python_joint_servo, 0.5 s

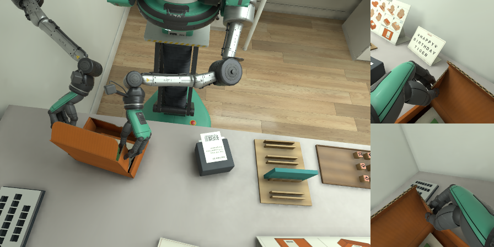R joints 101 67 -113 121 22 -77 164, 558 -293 1022, 74 21 -64, 28 -96 1, 4, tips 18 41 123, 20 63 128, 3 57 126, -12 47 122, -28 49 109. L joints 60 1 -67 84 -6 -90 134, 598 -105 1021, 63 -44 -65, -58 -81 -2, 2, tips 19 -42 123, 21 -61 127, 4 -57 128, -12 -49 121, -28 -49 109. Torso joints 298. Base. Camera 815 67 1689, -45 1 -89, -9 99 6
right.servo_j([1.770, 1.161, -1.977, 2.120, 0.381, -1.340, 2.861])
right.gripper.move(0.004)
right.move_thumb(0.018, 0.041, 0.123)
right.move_index(0.020, 0.063, 0.128)
right.move_middle(0.003, 0.057, 0.126)
right.move_ring(-0.012, 0.047, 0.122)
right.move_little(-0.028, 0.049, 0.109)
left.servo_j([1.053, 0.010, -1.165, 1.461, -0.099, -1.562, 2.342])
left.gripper.move(0.002)
left.move_thumb(0.019, -0.042, 0.123)
left.move_index(0.021, -0.061, 0.127)
left.move_middle(0.004, -0.057, 0.128)
left.move_ring(-0.012, -0.049, 0.121)
left.move_little(-0.028, -0.049, 0.109)
torso.move(0.298)
base.move(0.000, 0.000, 0.000)

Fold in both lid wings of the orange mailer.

right.servo_j([1.802, 1.354, -1.988, 2.175, 0.364, -1.079, 2.671])
right.gripper.move(0.005)
right.move_thumb(0.018, 0.039, 0.124)
right.move_index(0.020, 0.064, 0.129)
right.move_middle(0.004, 0.059, 0.126)
right.move_ring(-0.012, 0.048, 0.122)
right.move_little(-0.028, 0.051, 0.109)
left.servo_j([1.043, 0.178, -1.144, 1.639, 0.028, -1.434, 2.231])
left.gripper.move(0.004)
left.move_thumb(0.019, -0.040, 0.123)
left.move_index(0.021, -0.063, 0.127)
left.move_middle(0.004, -0.058, 0.128)
left.move_ring(-0.012, -0.051, 0.121)
left.move_little(-0.028, -0.051, 0.109)
torso.move(0.296)
